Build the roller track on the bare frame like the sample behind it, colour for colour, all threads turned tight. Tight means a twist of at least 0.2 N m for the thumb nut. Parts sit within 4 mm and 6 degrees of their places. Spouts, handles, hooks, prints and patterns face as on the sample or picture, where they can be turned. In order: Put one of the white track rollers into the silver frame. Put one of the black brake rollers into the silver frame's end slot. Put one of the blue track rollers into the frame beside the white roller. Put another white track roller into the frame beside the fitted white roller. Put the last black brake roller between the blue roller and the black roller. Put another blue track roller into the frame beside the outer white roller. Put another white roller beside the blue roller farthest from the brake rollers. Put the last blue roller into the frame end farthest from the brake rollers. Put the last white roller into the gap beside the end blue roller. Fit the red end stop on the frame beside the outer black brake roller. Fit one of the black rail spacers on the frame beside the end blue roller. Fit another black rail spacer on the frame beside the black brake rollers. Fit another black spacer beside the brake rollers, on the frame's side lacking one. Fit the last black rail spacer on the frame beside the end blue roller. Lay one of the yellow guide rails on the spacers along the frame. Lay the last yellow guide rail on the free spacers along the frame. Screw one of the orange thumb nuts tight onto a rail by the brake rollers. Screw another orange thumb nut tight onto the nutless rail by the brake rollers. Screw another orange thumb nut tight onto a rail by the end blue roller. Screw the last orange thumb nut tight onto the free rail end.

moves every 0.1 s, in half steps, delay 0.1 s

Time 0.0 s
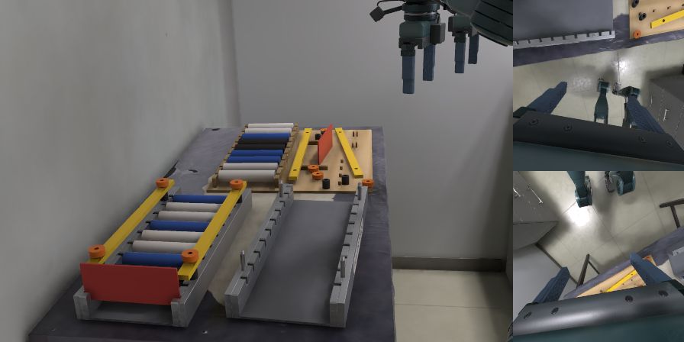C520 R626576628500600499446499416110e684534675 L579569558500600500553500585110e592526484

hold
B502500503
B509501512
B518501524
B527502536
B535503547
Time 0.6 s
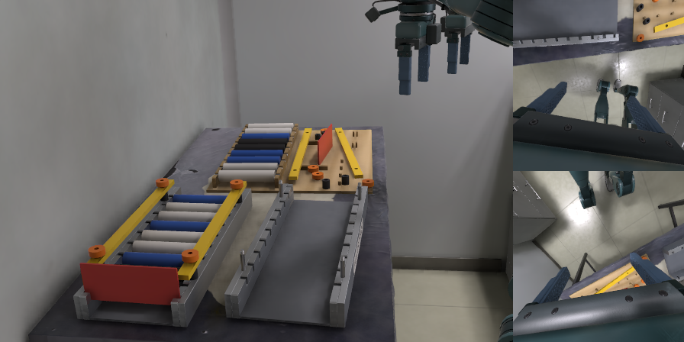C520 R616576627500600499451499413110e671534677 L573569554500600500548500588110e591526481

B542505557
B548506566
B553507572
B557507577
B559507580
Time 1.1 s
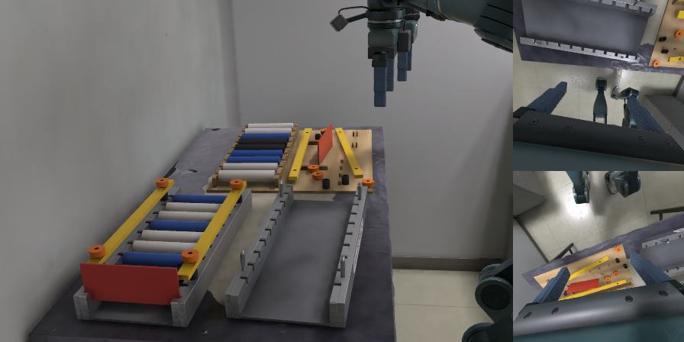C520 R577576615500600499473499404110e619534676 L553569533500600500525500597110e588526466

B559508581
B558508579
B555507576
B552506571
B547506565
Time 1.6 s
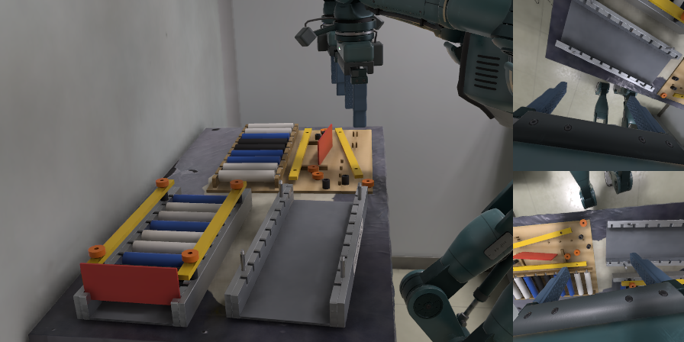C520 R537576589500600499502499400110e560534660 L537569504500600500497500600110e589526450

B541505556
B533504546
B525502535
B517501523
B508500511
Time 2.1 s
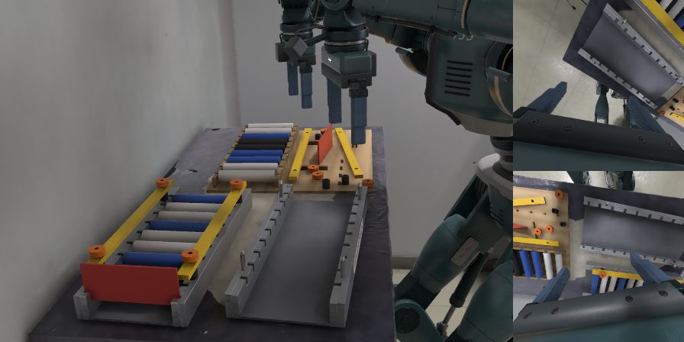C520 R519576570500600500517500401110e530534644 L532569486500600500482500598110e591526440

hold
hold
hold
hold
E499500
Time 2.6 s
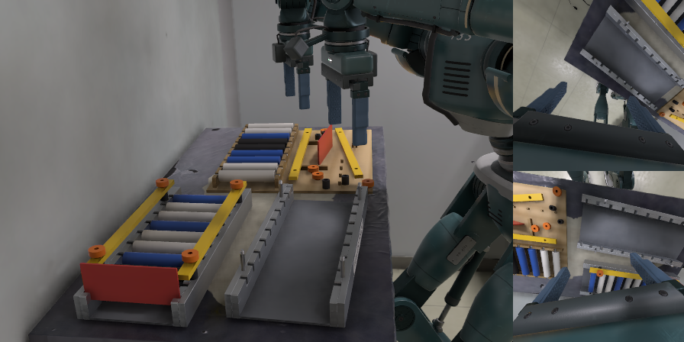C520 R519576570500600499518499402110e529534643 L532569486500600500481500598110e592526440

E486500
E458500
E425500
E401500
E396500
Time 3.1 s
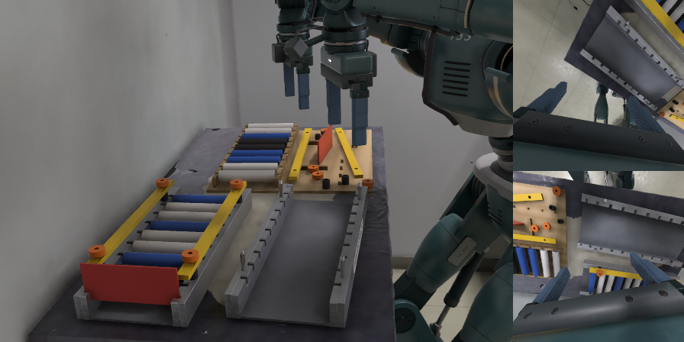C520 R519576570500600499518499402110e529534643 L532569486500600500481500598110e592526440

E412500
E444500
hold
hold
hold
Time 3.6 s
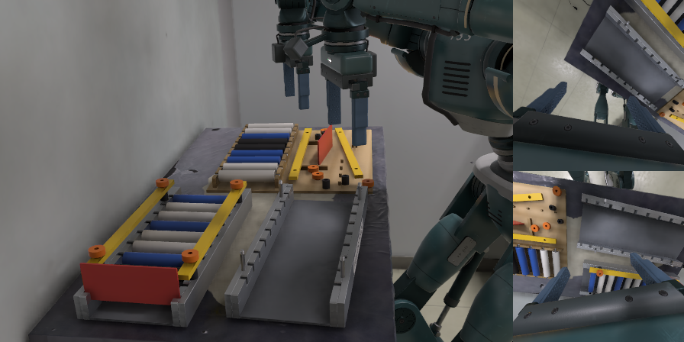C520 R519576570500600499518499402110e529534643 L532569486500600500481500598110e592526440

hold
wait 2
R499502506500504500460 L505500491500498500500
R498504516500510500460 L511500478500496500500
R498510531500520500460 L520500457500492500500
R496514543500528500460 L528500440500488500500
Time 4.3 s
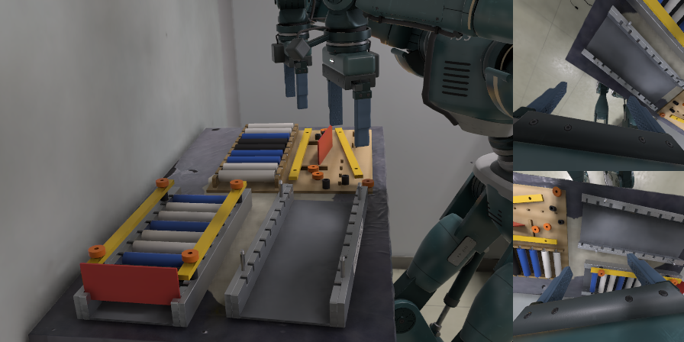C520 R518577572500600499513499401091e530535646 L533569483500600500479500598110e595528438

R494516555500534500460 L537500422500482500500
R493518562500538500464 L542500411500480500500
R495520561500540500500 L545500405500480500500e569534476
R495520561500540500500 L545500405498480500500
R493518564500538500500 L545500405498480498500
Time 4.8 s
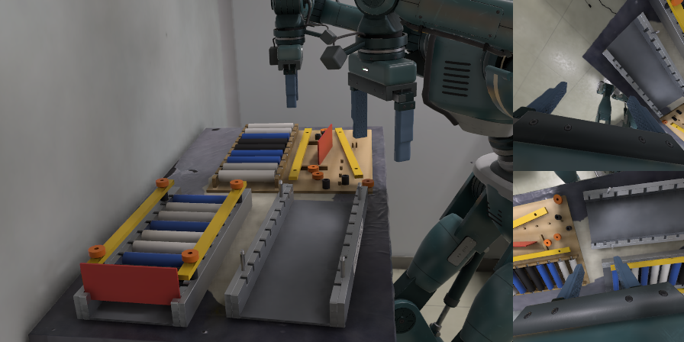C520 R517582587500600499480499402045e536539660 L544569461499600501464499593110e612537431

R493518564502538500500 L543500407500480498500
R493520562502540500500 L539500416500482498500
R493520562500540500500e537510545 L534502428498486500500
R493518564500540500500 L525500450498490500500
R495518563500540500500 L516500469
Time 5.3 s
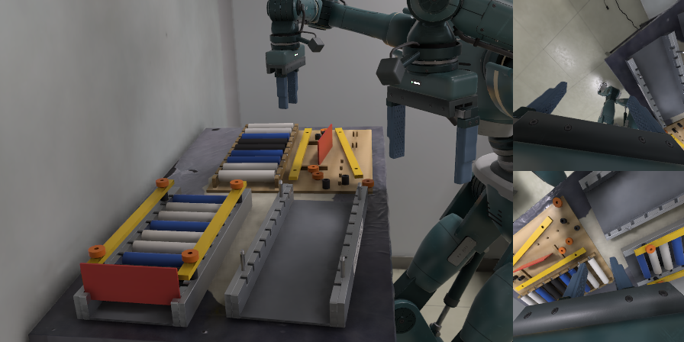C520 R515587605500600499443499418041e546542673 L554569438499600501450499586110e623546429

R495520563500538500500 L506500485500496498500
R493520562500538500500
R493518562502540500500
R493518562502540500500
R493520564500540500500
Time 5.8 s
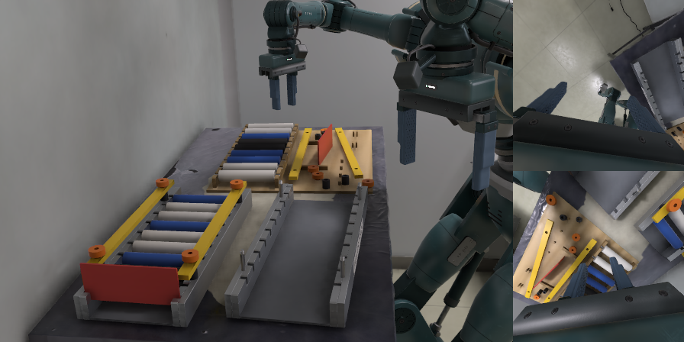C520 R513592620500600500420500440041e556547682 L555569436500600500448500585110e623547429

R493520564500540500500
R493520564500540500500
R493518562502538500500
R495518561500538500500
R495518561500540500500
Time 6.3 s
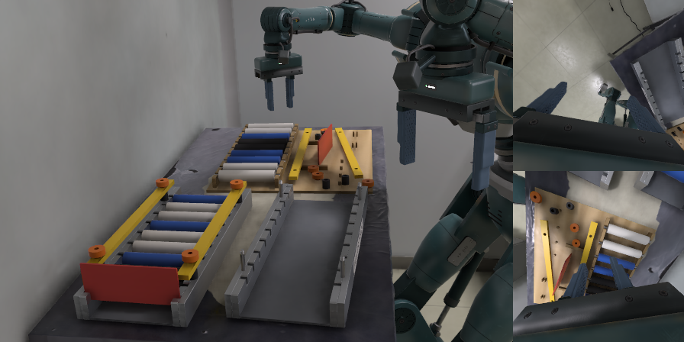C520 R511597636500600500404500472041e566551689 L555569436500600500448500585110e623547429

R493520564500540500500
R493520562502540500500
R493520562502540500500
R493518562500538500500
R493518564500538500500
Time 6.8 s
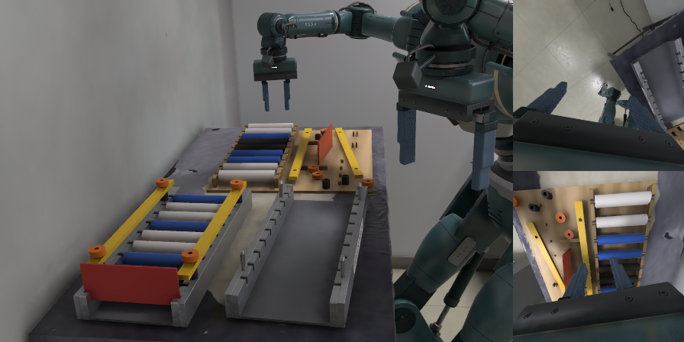C520 R510602653500600500400500508041e574554692 L555569436500600500448500585110e623547429

R495520563500540500500
R495520561500540502500
R493518562502540502500
R493518564502538500500
R493518564500538500500
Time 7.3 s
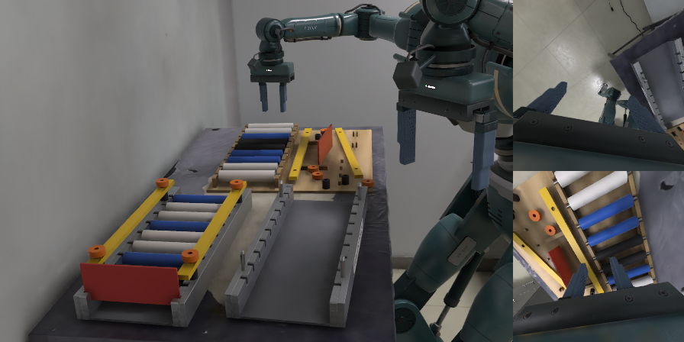C520 R508607671500600500411500546041e579555694 L555569436500600500448500585110e623547429

R493518562500540500500
R495520561500540500500
R493520562502540500500
R493520564502540500500
R493518562500538500500
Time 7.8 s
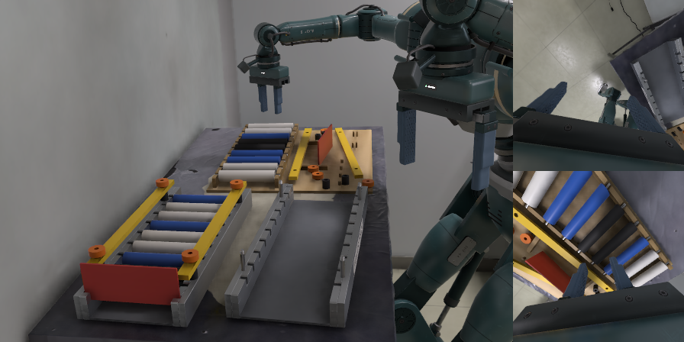C520 R506612686500600500431500572041e580555694 L555569436500600500448500585110e623547429

R495518561500538502500
R495518563502540502500
R493520564502540500500
R493520562500538500500
R493520562500538500500
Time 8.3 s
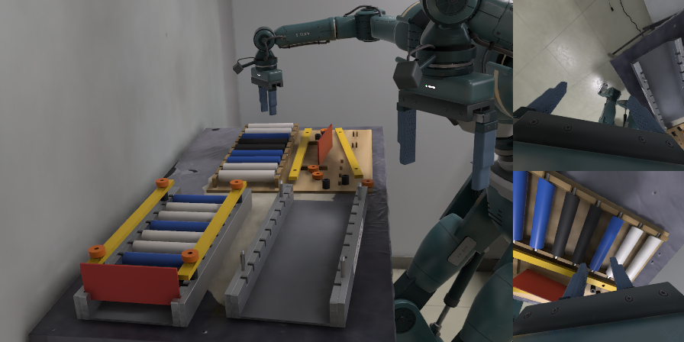C520 R504617702500600500461500592041e578556693 L555569436500600500448500585110e623547429

R495520563502540500500
R495520563502540500500e473496492 Le500500502
R493522564502540502500
R491520562502538502500
R494524557502536500500
